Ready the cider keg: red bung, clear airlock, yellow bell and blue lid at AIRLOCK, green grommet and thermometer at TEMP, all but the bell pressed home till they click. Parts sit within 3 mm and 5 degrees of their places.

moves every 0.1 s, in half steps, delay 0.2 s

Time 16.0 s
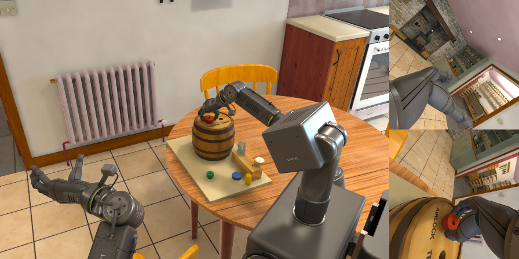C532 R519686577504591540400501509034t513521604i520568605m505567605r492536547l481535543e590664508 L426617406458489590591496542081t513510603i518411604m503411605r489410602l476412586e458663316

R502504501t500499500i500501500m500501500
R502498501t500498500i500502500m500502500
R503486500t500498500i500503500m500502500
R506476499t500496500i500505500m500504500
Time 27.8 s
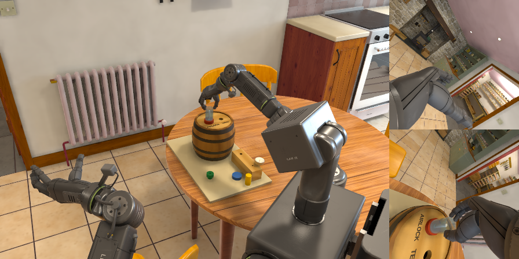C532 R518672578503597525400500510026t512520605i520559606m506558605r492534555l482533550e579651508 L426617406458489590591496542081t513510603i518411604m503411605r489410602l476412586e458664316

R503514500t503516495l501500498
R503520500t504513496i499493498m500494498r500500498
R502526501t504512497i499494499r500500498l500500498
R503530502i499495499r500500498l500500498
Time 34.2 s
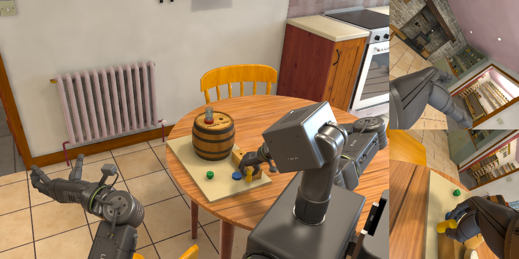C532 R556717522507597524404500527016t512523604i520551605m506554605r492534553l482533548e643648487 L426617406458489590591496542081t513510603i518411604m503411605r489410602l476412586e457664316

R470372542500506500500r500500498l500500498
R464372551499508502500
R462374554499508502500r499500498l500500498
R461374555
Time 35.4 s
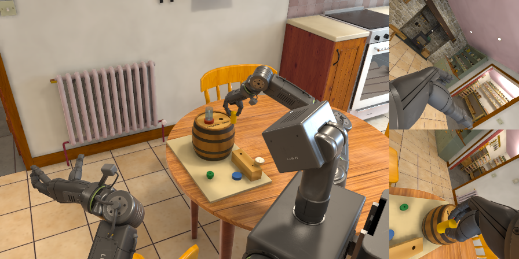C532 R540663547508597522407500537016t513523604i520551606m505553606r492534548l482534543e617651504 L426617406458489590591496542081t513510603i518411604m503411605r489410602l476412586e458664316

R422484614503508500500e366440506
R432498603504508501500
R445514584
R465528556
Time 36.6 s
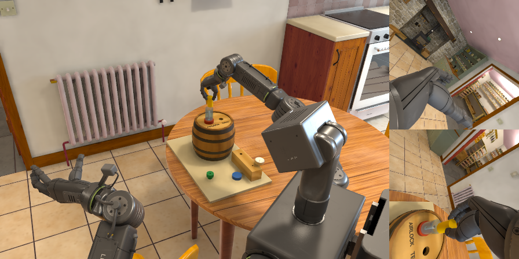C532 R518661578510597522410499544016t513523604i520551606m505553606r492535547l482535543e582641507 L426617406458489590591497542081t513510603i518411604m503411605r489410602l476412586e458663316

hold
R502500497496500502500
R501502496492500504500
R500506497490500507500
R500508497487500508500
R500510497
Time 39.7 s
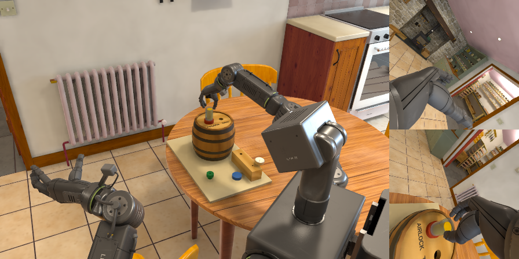C532 R517671577505599514410499544031t512517605i520561606m505560606r492534552l482533546e583646508 L426617406458489590591496542081t513510603i518411604m503411605r489410602l476412586e458663316

R513456478t501492500i500508500m500509500r500500502l500500502
R529456452503502500500t501491500i500509500m500509500
R550470423504506498500r500500502e609500499
R563498400505508496500
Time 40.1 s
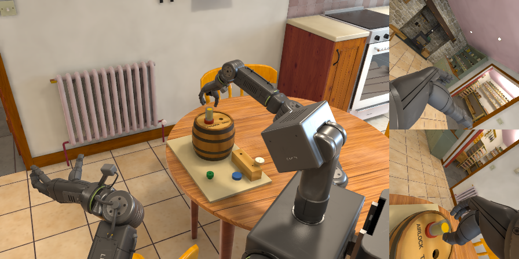C532 R518667576505599514410499544043t512512605i520567606m505567606r492533554l482533549e584645508 L426617406458489590591496542081t513510603i518411604m503411605r489410602l476412586e458663316

R570532388506510495500t500499500
R566562393506510495500
R559588402505510493500
R552604412505510493500
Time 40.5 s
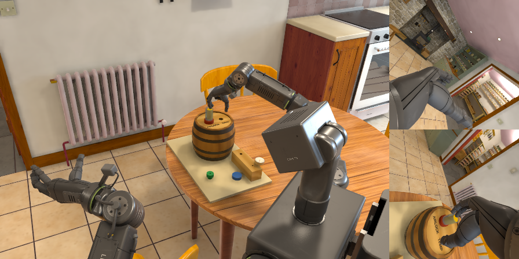C532 R528667561508598519412498548053t513507605i520572606m505572606r492533555l482533550e603646507 L426616406458489590591497542081t513510603i518411604m503411605r489410602l476412586e458663316

R549614417503508495500
R547616420503508495500
R547618420506508495500
R544618424506510495500
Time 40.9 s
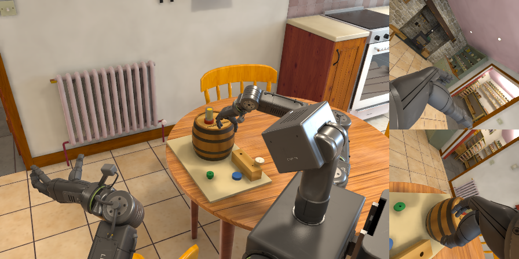C532 R536683548512597522415499553053t513507605i520572606m505572606r492533555l482533550e619651503 L426617406458489590591496542081t513510603i518411604m503411605r489410602l476412586e458663316

R542620427506508495500
R534614441503508495500
R526606457
R516588474
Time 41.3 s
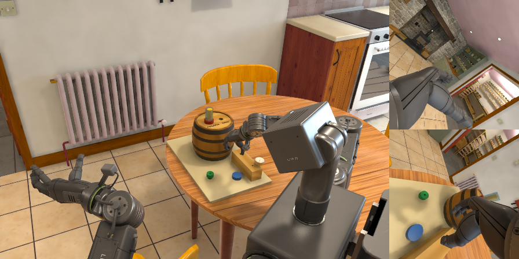C532 R543702536517595525418499557053t513507605i520572606m505572606r492533555l482533550e629654498 L426617406458489590591496542081t513510603i518411604m503411605r489410602l476412586e458663316

R508566486
R505540493500500500500
R502520497
R501508498
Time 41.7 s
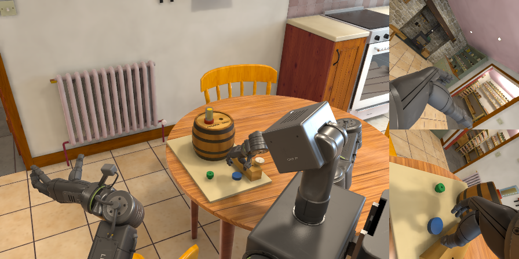C532 R546716532518595525419500558053t513507605i520572606m505572606r492533555l482533550e630656497 L426617406458489590591496542081t513510603i518411604m503411605r489410602l476412586e457664316

hold
hold
R501500498
hold
hold
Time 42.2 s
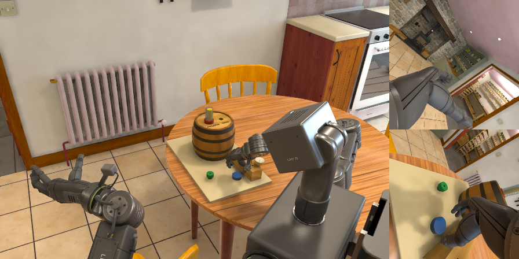C532 R546718532518595525419500558053t513507605i520572606m505572606r492533555l482533550e630656498 L426617406458489590591496542081t513510603i518411604m503411605r489410602l476412586e457664316

R500508500
R500520500t500502500i500498500m500498500
R500534500t500503500i499499500m500498499
R500542500t500508500i499496500m500495499r500501499l500500498
R501542498t500501500i499500500m500499500r499500500l500499500
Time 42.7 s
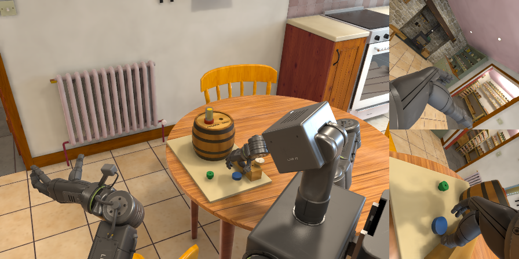C532 R546720532518595525419500558051t513507605i520571606m505571606r492533555l482533550e629657498 L426617406458489590591496542081t513510603i518411604m503411605r489410602l476412586e457664316

R501534498t500505500i500497500m500496500r500500499l500500499
R501522498t500501500m500498501r500500501l500500501
R501512498t500504500i501496500m500495500
Rt500504500i500495500m500495500
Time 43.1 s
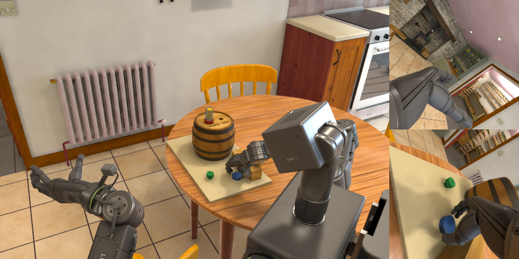C532 R546727532518595525419500558044t513512605i519569606m505567605r492534555l482532549e627658499 L426617406458489590591496542081t513510603i518411604m503411605r489410602l476412586e457664316

Rt500504500i500495500m500494500
Rt500499500i500495500m500499500
Ri500494500
Rt500502499i500499499m500498499
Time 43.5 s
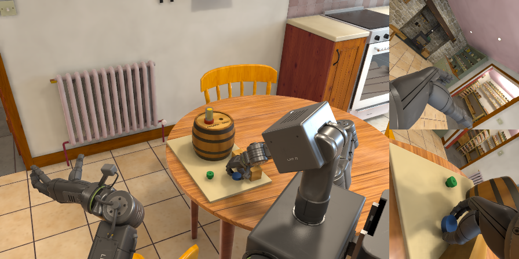C532 R546728532518595525419500558037t513514605i520564606m505564606r492534556l482533550e627658499 L426617406458489590591496542081t513510603i518411604m503411605r489410602l476412586e458663316

Rt500510499i500498500m500495499r500500499l500500499
Rt501516497i499496499m500493498r500500497l500500498
Rt501518497i499493499m500492498l501500498
R501494498t502516497l501501498
R501486498i499492498m500491497r500500498l501501498
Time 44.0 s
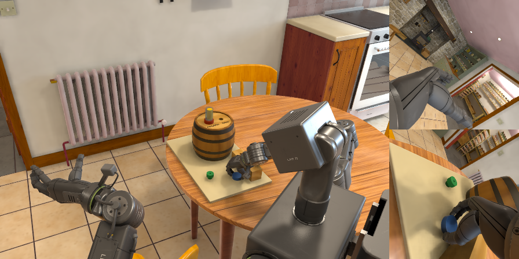C532 R546728532518595525419500558036t512514605i520562606m505563605r492534555l482533549e627658499 L426617406458489590591496542081t513510603i518411604m503411605r489410602l476412586e457664316

R500466500r500500498
R498444503t501516497r500500498l500500498
R494418513500498500500
R485398524500496500500m500492498r500500498l500500498
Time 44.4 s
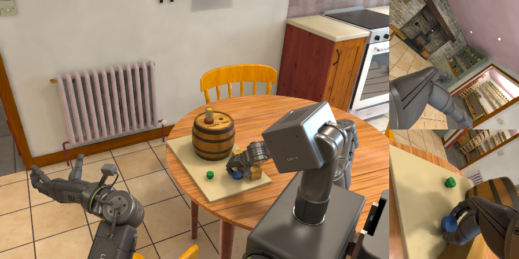C532 R546726532518595525419500558035t513515605i520562605m505562605r492534552l483534547e628658499 L426617406458489590591496542081t513510603i518411604m503411605r489410602l476412586e457664316

R479384537500494500500
R472378546499492502500
R466376555499492502500r500501498l500501498
R464376558499492502500e461482521 Le499500502
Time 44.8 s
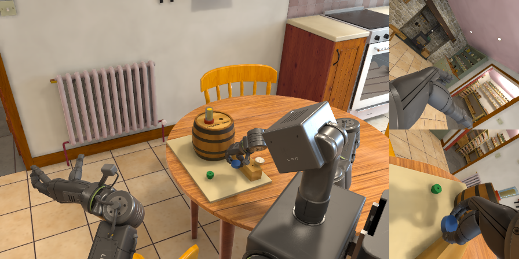C532 R544712536518595525418500557035t513515605i520562605m506562605r492534550l482534545e628656498 L426617406458489590591497542081t513510603i518411604m503411605r489410602l476412586e457664316

R464376558499492502500
R464376558499492502500
R464376558500490500500r499501499
R463378559500490500500
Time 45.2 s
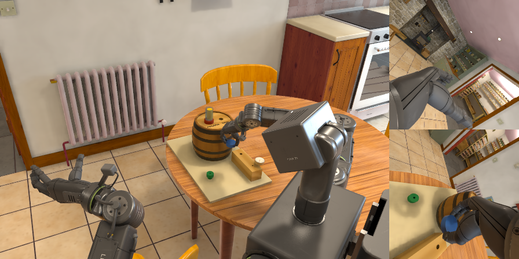C532 R539695544516596525416500554035t513515605i520562605m506562605r492535548l482535543e623653501 L426617406458489590591496542081t513510603i518411604m503411605r489410602l476412586e458663316

R458386566499490502500
R453400577500492503500
R445424588500492503500e390462520
R437452600502492501500
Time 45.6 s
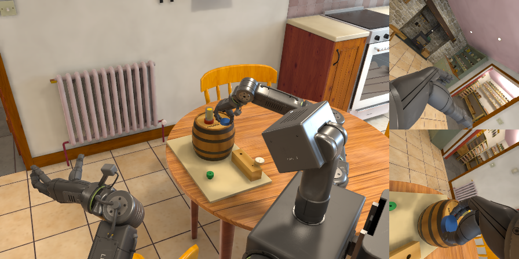C532 R532673555514596524413501549035t513515605i520562605m506562605r491536547l482535543e612649505 L426617406458489590591496542081t513510603i518411604m503411605r489410602l476412586e458663316

R440482595502494501500
R452512579
R467528553503498500500
R484534530
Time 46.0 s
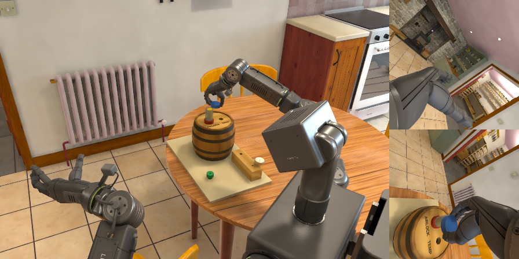C532 R522663570512596524410500544035t513515605i520562605m506562605r491536547l482535543e594644508 L426617406458489590591496542081t513510603i518411604m503411605r489410602l476412586e458663316

R494528513
R500518503
R503510500
hold
